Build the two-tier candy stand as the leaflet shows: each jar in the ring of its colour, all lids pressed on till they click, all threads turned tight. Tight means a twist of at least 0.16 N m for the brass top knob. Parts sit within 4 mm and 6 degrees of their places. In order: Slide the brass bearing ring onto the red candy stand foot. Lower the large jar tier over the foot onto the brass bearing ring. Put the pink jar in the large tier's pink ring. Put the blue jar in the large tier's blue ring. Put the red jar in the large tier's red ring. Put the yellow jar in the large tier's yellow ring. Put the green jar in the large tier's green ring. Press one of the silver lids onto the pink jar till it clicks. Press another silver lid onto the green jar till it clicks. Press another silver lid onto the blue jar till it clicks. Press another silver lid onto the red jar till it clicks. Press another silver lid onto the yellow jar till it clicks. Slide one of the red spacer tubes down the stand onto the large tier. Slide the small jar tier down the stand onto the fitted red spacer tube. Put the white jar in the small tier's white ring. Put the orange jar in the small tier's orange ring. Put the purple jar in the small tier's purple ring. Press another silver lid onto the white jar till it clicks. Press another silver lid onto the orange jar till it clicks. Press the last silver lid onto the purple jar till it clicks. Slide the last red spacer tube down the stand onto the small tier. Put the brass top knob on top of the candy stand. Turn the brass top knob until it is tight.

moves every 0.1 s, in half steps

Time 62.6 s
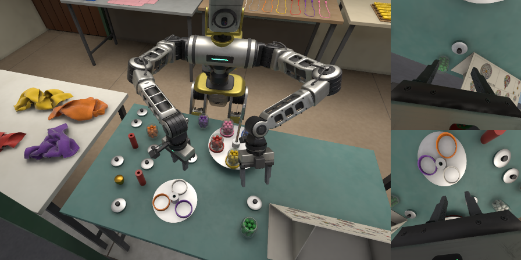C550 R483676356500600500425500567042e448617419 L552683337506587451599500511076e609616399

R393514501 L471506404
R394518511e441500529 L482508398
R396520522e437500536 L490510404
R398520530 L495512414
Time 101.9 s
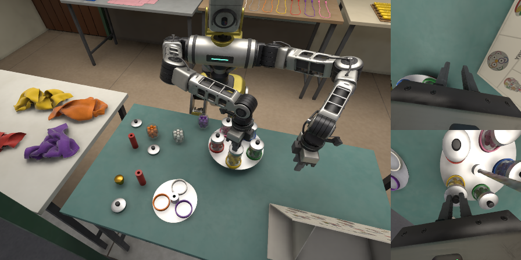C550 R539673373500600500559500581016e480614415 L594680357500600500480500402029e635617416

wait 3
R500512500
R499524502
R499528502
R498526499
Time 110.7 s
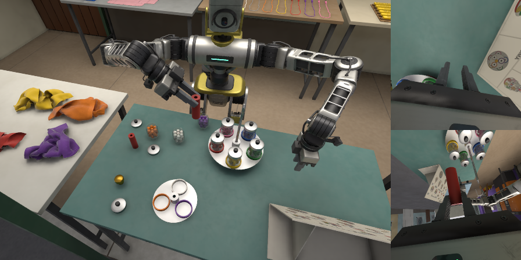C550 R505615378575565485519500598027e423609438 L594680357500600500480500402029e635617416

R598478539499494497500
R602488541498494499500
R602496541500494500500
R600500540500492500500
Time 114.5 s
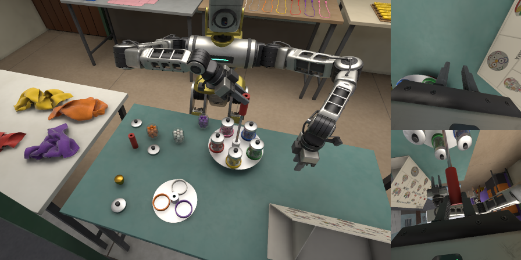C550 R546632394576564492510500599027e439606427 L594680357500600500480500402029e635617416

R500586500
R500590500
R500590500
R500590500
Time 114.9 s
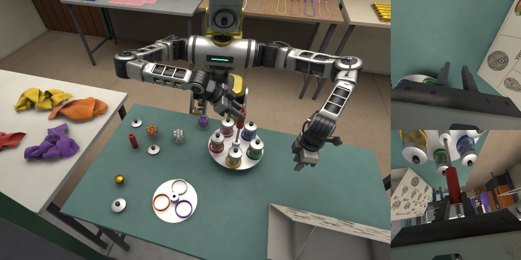C550 R546651394577564492510500599026e437614425 L594680357500600500480500402029e635617416

R500588500e500530493
R500586500
R499574502
R499560502
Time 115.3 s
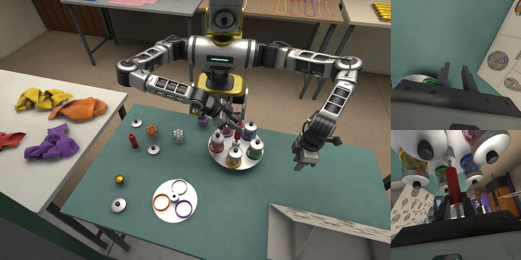C550 R546668394577564492510500599026e437622424 L594680357500600500480500402029e635617416

R500542500
R500526500
R500512500
hold
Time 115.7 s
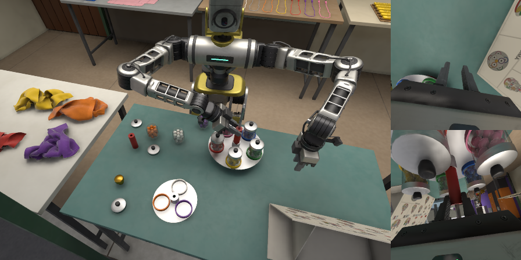C550 R546673394576564492510500599026e437625423 L594680357500600500480500402029e635617416

hold
R498500499500500500513
hold
hold
hold
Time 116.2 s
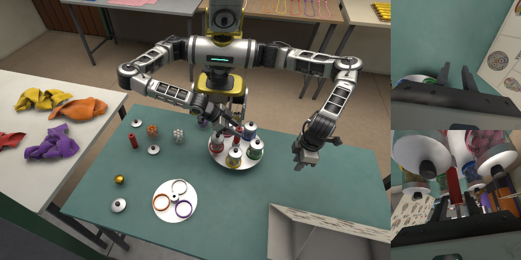C550 R545673394577564492510500599039e437625423 L594680357500600500480500402029e635617416

R499498502 L499498502500500500540
R490488501 L498484503500500500540
R477474502 L495466511499500502540
R463458502 L485454535501500503511
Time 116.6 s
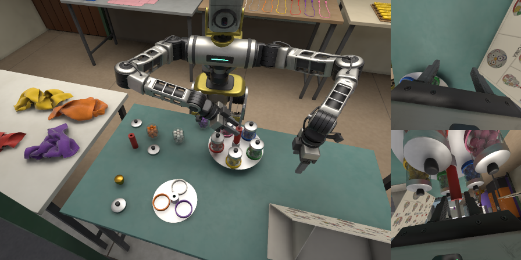C550 R542669394576564492510500599039e435624425 L594675359499600500480500402076e636616417

R452452500 L475450562501500503500
R444468483500502500500 L465460582501500503500
R436494462500506500500 L461474591502500504500
R433518441502510501500 L458488596502500504500e523496531
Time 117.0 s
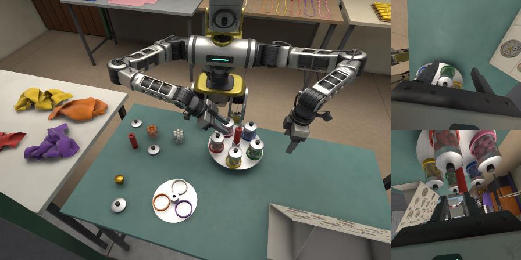C550 R529665389576564490513500599039e426624431 L586667377497600500480500402076e641615423

R432530431502510501500 L457496598502500504500
R432536428500510500500 L455500597502500504500
R433538427500510500518 L452500595502498504500
R433540427499512502500 L445500593501498506500
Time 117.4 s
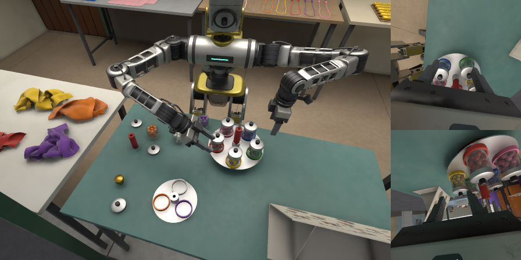C550 R515672374575564484521499598057e423632433 L576667397494600500480499402076e645614428

R435540428499512502500 L439500589502500504500
R436540426500510500500e506522494 L430500581502500504500e469466473
R436540426500510500500 L421500573502500504500e456456460
R436540426499512502500 L413500566503500507500e434452451
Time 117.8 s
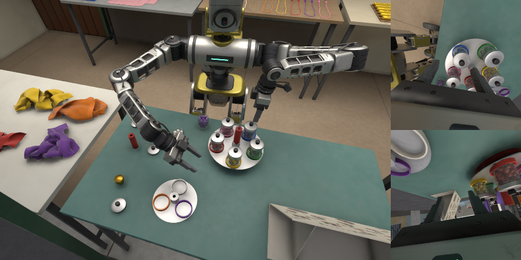C550 R500681358573564479528500596057e424637432 L561667414492600501480499402076e639608423

R435540428499512502500 L407502557e419448444
R436542429500510500500 L403502548502500504500
R436542429500510500500 L398500542501500506500
R444542436500510500500 L395500535503500507500
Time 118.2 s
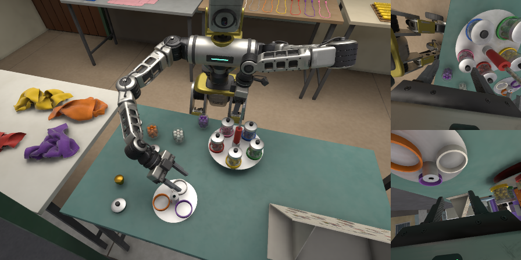C550 R487690343572564473535500594057e431643428 L541667425489599502480500402076e619598411

R453538447499510502500 L392504531e381470460
R467532462499508502500 L394514529501500506500e377476469
R479522477 L396524529501500506500e379488478
R489514491500504500500 L403542526501500506500
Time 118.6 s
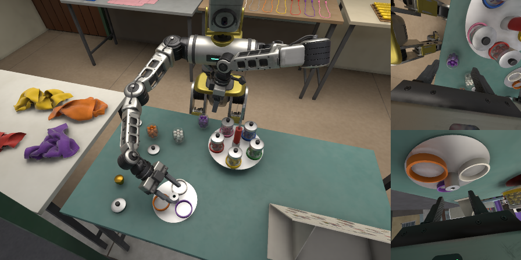C550 R481696336570565470539500592057e439647423 L520671431487599503481500402076e593593405

R497504498500502500500 L415560522501500506500
L440570516501500506500
L463570510501500506500
L481556504501500506500
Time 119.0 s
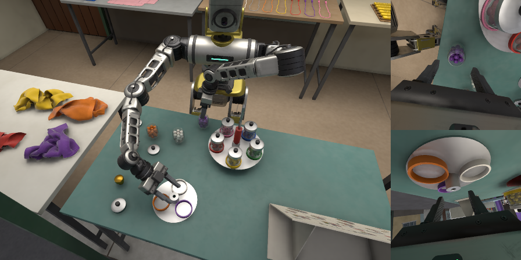C550 R480696336570565470539500592057e439647423 L509685434484599504481500402076e575598402

L489538502
L496520500
hold
hold
hold
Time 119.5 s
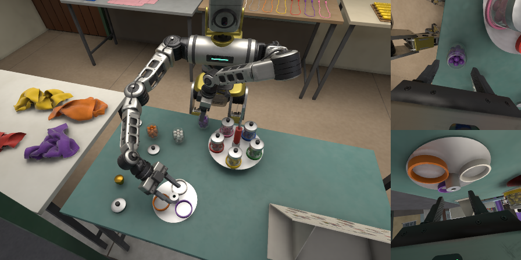C550 R480696336570565470540500592057e439647423 L508689434483598504481500402076e573601401

hold
R500518500
R500534500
R500538500500502500500
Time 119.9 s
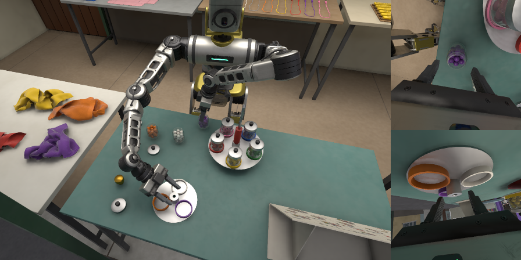C550 R480700336570565470540500592057e441649423 L508689434483598504481500402076e573601401

R500530500
R500516500
hold
hold
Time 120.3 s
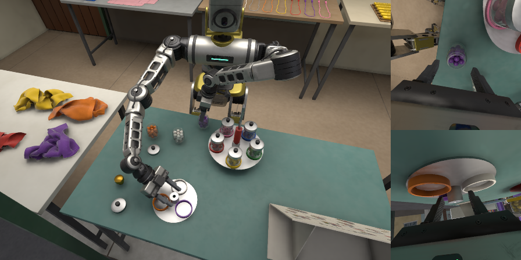C550 R480703336570565469540500591057e442651423 L508689434483598504481500402076e573601401

R500500500500500500467
hold
hold
hold
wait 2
